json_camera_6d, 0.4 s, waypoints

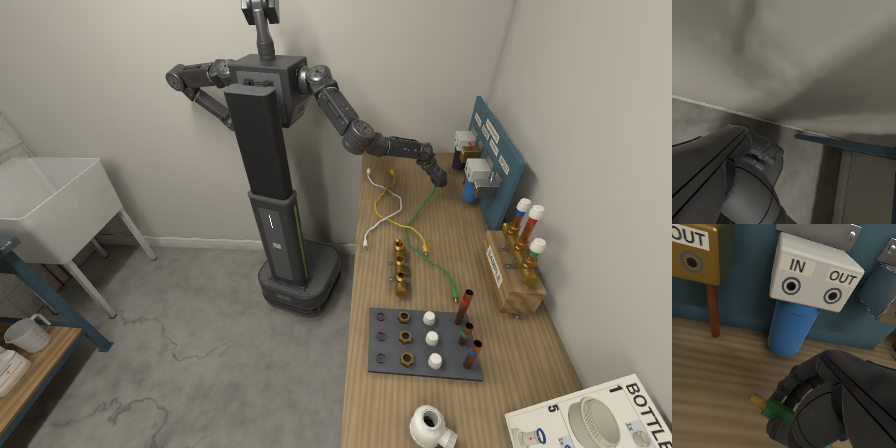R 442 -183 1373, 8 43 90, 87 42 -28, 12, tips 12 29 103, 20 53 105, 5 54 104, -9 36 47, -18 35 43. L -357 -420 1640, 87 46 -16, -1 -30 -95, 81, tips 13 10 103, 18 -89 104, 3 -90 105, -11 -90 102, -24 -88 86. Base. Camera 1723, -5 -75 -66
{"right": {"position": [0.442, -0.183, 1.373], "rotation": [0.493, -0.801, 0.339, 0.866, 0.416, -0.277], "gripper": 0.012, "thumb": [0.012, 0.029, 0.103], "index": [0.020, 0.053, 0.105], "middle": [0.005, 0.054, 0.104], "ring": [-0.009, 0.036, 0.047], "little": [-0.018, 0.035, 0.043]}, "left": {"position": [-0.357, -0.420, 1.640], "rotation": [0.484, -0.836, 0.260, -0.011, -0.302, -0.953], "gripper": 0.081, "thumb": [0.013, 0.010, 0.103], "index": [0.018, -0.089, 0.104], "middle": [0.003, -0.090, 0.105], "ring": [-0.011, -0.090, 0.102], "little": [-0.024, -0.088, 0.086]}, "base": [0.000, 0.000, 0.000]}

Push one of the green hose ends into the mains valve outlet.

{"right": {"position": [0.444, -0.245, 1.371], "rotation": [0.793, -0.598, 0.119, 0.599, 0.728, -0.333], "gripper": 0.000, "thumb": [0.017, 0.059, 0.088], "index": [0.017, 0.037, 0.099], "middle": [0.004, 0.037, 0.097], "ring": [-0.009, 0.036, 0.047], "little": [-0.018, 0.034, 0.044]}, "left": {"position": [-0.358, -0.419, 1.640], "rotation": [0.484, -0.835, 0.260, -0.010, -0.303, -0.953], "gripper": 0.081, "thumb": [0.013, 0.010, 0.103], "index": [0.018, -0.089, 0.104], "middle": [0.003, -0.090, 0.105], "ring": [-0.011, -0.090, 0.102], "little": [-0.024, -0.088, 0.086]}, "base": [0.000, 0.000, 0.000]}
